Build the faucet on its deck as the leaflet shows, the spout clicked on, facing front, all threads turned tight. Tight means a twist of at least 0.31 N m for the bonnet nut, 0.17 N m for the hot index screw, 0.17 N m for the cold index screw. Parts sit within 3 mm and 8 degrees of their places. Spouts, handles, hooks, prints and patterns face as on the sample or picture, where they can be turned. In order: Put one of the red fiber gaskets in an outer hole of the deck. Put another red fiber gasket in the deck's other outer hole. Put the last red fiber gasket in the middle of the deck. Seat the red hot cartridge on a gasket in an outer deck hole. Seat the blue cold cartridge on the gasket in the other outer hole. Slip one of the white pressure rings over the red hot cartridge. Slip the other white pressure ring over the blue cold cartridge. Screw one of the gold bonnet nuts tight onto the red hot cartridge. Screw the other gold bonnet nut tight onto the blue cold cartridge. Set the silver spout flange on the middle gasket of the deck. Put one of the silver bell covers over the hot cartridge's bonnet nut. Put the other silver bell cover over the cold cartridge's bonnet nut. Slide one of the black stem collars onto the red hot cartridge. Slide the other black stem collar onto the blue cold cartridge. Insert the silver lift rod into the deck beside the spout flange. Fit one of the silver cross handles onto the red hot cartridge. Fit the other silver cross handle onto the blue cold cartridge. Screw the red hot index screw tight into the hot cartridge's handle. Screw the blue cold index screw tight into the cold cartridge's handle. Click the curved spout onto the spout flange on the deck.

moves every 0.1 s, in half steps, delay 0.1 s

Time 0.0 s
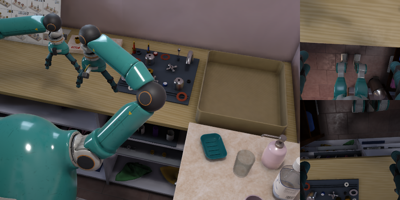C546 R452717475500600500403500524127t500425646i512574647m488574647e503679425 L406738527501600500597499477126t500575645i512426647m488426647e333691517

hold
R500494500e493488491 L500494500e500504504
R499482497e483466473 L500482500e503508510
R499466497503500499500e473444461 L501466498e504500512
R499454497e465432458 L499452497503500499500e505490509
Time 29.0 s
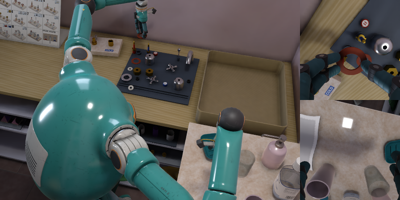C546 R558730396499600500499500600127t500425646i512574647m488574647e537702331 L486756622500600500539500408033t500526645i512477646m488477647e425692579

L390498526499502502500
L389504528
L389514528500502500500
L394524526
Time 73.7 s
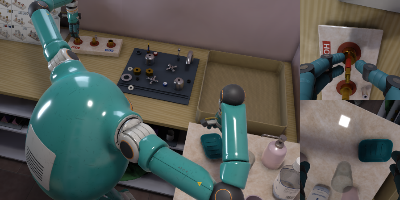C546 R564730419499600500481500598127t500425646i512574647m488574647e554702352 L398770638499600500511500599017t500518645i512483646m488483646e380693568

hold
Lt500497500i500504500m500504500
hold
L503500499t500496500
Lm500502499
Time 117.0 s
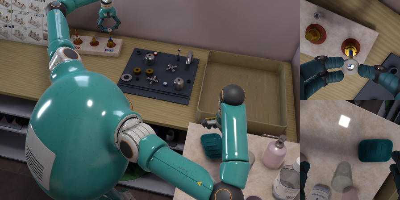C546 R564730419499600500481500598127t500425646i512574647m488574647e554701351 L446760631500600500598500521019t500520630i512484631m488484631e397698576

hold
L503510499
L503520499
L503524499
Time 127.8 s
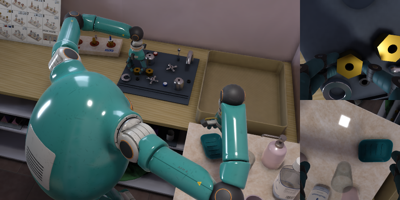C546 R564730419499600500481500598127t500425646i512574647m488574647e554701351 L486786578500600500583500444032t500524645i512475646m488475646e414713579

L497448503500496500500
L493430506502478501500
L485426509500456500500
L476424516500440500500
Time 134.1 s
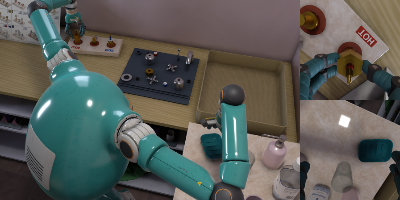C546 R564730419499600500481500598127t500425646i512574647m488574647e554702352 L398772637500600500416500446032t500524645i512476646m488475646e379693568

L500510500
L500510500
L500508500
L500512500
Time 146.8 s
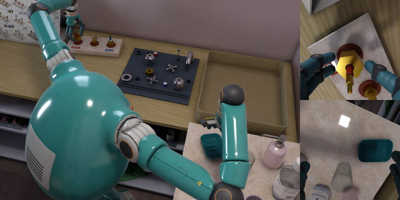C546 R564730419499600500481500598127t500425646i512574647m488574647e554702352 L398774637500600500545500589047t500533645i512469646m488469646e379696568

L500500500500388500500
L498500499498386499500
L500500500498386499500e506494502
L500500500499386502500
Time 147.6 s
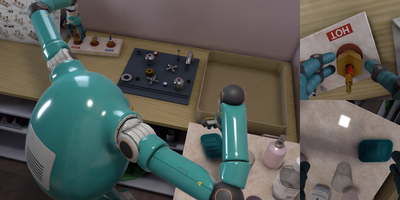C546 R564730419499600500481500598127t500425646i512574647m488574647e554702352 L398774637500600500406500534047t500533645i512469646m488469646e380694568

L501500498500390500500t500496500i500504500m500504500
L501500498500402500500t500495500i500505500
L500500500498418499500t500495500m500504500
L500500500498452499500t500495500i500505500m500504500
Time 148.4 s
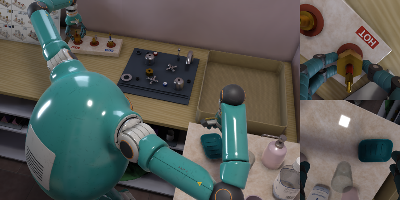C546 R564730419499600500481500598127t500425646i512574647m488574647e554702352 L398774637500600501415501447036t500525646i512473647m488473647e379694568

Lt500488495i500511497m500510497
L500500500500506500500t500484494i500513497m500514496
L500500500500532500500
L500500500500564500500t500484495i500513497
L500500500500590500500
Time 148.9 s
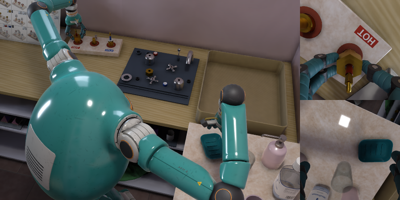C546 R564730419499600500481500598127t500425646i512574647m488574647e554702352 L398774637500600501408501461032t500524645i512475646m488475646e379694568

L500500500500606500500
L500500500502612501500
L500500500502612501500
L500500500500612500500
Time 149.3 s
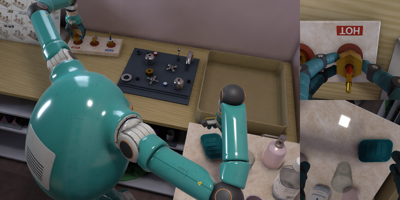C546 R564730419499600500481500598127t500425646i512574647m488574647e554702352 L398774637500600500404500528032t500524645i512475646m488475646e379695568

L500500500500614500500
L500500500502614501500
L500500500503614499500
L500500500501614498500
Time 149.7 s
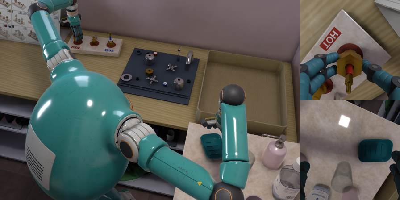C546 R564730419499600500481500598127t500425646i512574647m488574647e554702352 L398774637500600500467500594032t500524645i512475646m488475646e379695568

L500500500500612500500
L500500500502612501500
L500500500503614499500
L500500500503614499500
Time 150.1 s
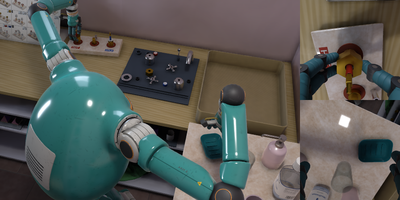C546 R564730419499600500481500598127t500425646i512574647m488574647e554702352 L398774637500600500548500588032t500524645i512475646m488475646e379696568

L500500500500612500500e503496499
L500500500500612500500
L500500500501614498500
L500500500503614499500
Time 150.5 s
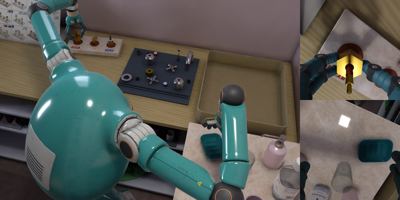C546 R564730419499600500481500598127t500425646i512574647m488574647e554702352 L398775637500600500598500522032t500524645i512475646m488475646e379695568

L500500500503612499500
L500500500501612498500
L500500500500614500500
L500500500500614500500
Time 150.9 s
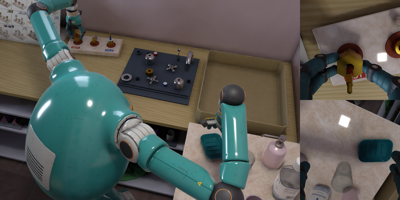C546 R564730419499600500481500598127t500425646i512574647m488574647e554702352 L398775637500600501581500442032t500524645i512475646m488475646e379695568

L498500499500612500500
L498500499501598498500
L500500500501580498500
L500500500500548500500
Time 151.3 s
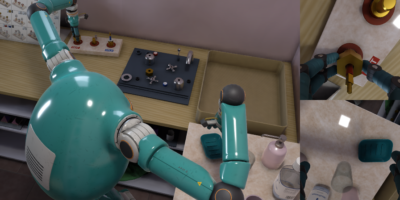C546 R564730419499600500481500598127t500425646i512574647m488574647e554702352 L398775637500600501518501402032t500524645i512475646m488475646e378695568

hold
hold
hold
Lt500492498i500506499m500506499
Lt500501500i500501500m500501500
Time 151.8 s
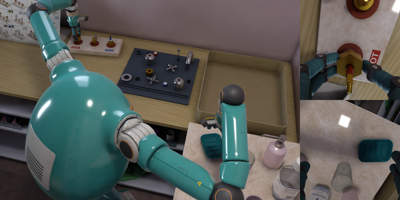C546 R564730419499600500481500598127t500425646i512574647m488574647e554702352 L398775637500600501504501400033t500525645i512475647m488475646e378695568

L500500500500498500500t500502500i500499500m500499500
L500500500500492500500t500503500i500497500m500497500
L500500500498468499500t500503500i500496500m500496500
L500500500498438499500t500505500i500495500m500494500
L500500500500412500500m500496500
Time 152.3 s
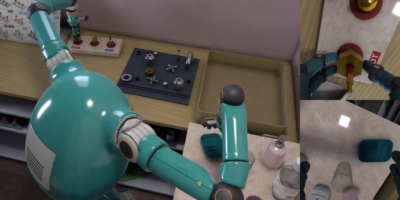C546 R564730419499600500481500598127t500425646i512574647m488574647e554702352 L398775637500600500521500402040t500528646i512472647m488471647e379696568

L500500500499396502500m500498500
L500500500499388502500t500502500
L502502501500388500500
L500500500500388500500
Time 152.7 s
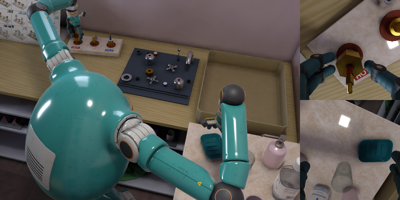C546 R564730419499600500481500598127t500425646i512574647m488574647e554702352 L398775637500600500584500445047t500532646i512469647m488469647e379696568

L500500500498386499500
L502500501498386499500e504494500
L502500501500388500500
L499498502499388502500
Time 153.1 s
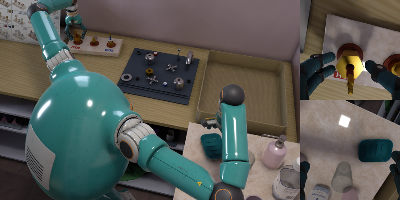C546 R563730419499600500481500598127t500425646i512574647m488574647e554702352 L398775637501600500597499526047t500533646i512469647m488469647e379695568

L497500501497386501500
L499500502500386500500
L500500500500388500500
L500500500498388499500
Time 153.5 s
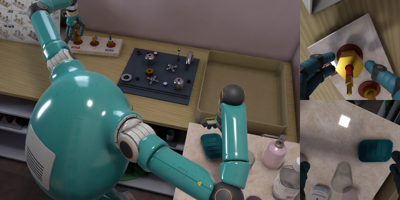C546 R564730419499600500481500598127t500425646i512574647m488574647e554702352 L398775637500600501544499590047t500533646i512469647m488469647e379695568

L500500500498386499500
L500500500499386502500
L498500499499388502500
L500500500498388499500
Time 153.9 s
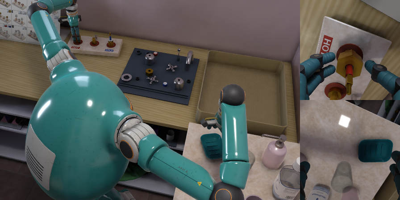C546 R564730419499600500481500598127t500425646i512574647m488574647e554702352 L398775637500600501462499593047t500533646i512469647m488469647e379695568

L500500500498386499500
L500500500499386502500
L498500499499388502500
L498500499500388500500
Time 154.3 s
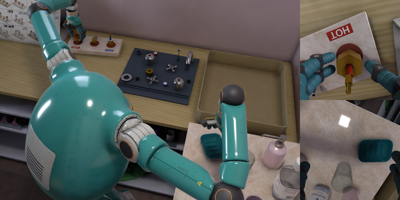C546 R564730419499600500481500598127t500425646i512574647m488574647e554702352 L398775637500600500406500533047t500533646i512469647m488469647e379695568

L500500500500390500500t500496500i500504500m500504500
L501500498498400499500t500495500i500505500m500505500
L501500498498418499500t500495500i500505500m500505500
L500500500500452500500t500495500i500505500m500505500
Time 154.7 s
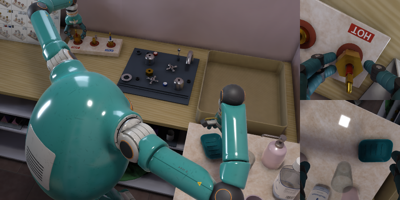C546 R564730419499600500481500598127t500425646i512574647m488574647e554702352 L398775637500600500409500458040t500529646i512472647m488472647e379695568

L500500500t500495500i500505500m500505500
Lt500495500i500505500m500505500
Lt500497499i500503499m500503499
Lt500491497i500508498m500507498
Lt500485494i500512496m500512496
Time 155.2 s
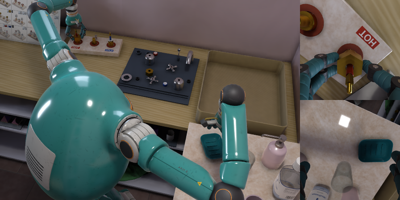C546 R564730419499600500481500598127t500425646i512574647m488574647e554702352 L398775637500600501415501447033t500525645i512475647m488475647e379695568

Lt500484494i500513496m500513496
Lt500484495i500514496m500514496
L500500500500518500500
L500500500500548500500
L499500502500578500500
L499500502500600500500
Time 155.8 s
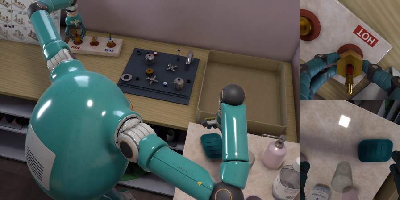C546 R564730419499600500481500598127t500425646i512574647m488574647e554702352 L398775637500600500405500468032t500525645i512475647m488475646e379695568

L499500502502610501500
L500500500502612501500
L500500500502612501500e502494501
L499500502500614500500
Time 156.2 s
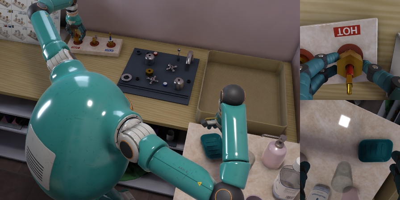C546 R564730419499600500481500598127t500425646i512574647m488574647e554702352 L398775637500600500412500547032t500525645i512475647m488475646e379695568

L499500502500614500500
L499500502501612498500
L500500500501612498500
L500500500502614501500
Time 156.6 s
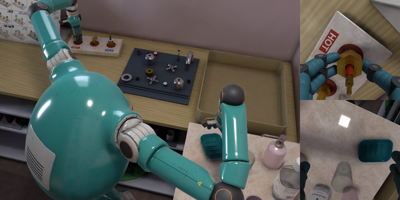C546 R564730419499600500481500598127t500425646i512574647m488574647e554702352 L398775637500600500466500594032t500524645i512475647m488475646e380695568

L500500500502614501500
L500500500501614498500
L500500500501612498500
L502500501502612501500
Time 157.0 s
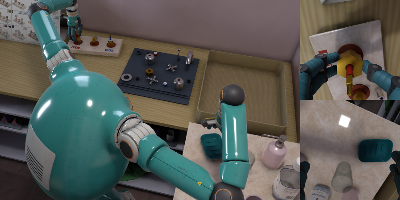C546 R564730419499600500481500598127t500425646i512574647m488574647e554702352 L398775637500600500557500582032t500525645i512475647m488476646e379696568

L500500500502614501500
L500500500501614498500
L500500500501614498500
L501500498501612498500
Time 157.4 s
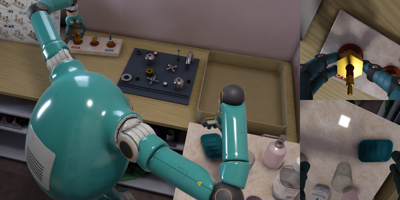C546 R564730419499600500481500598127t500425646i512574647m488574647e554702352 L398775637500600500599500512032t500525645i512475647m488476646e379696568

L501500498500612500500
L500500500500614500500
L500500500501614498500e504494502
L499500497501614498500
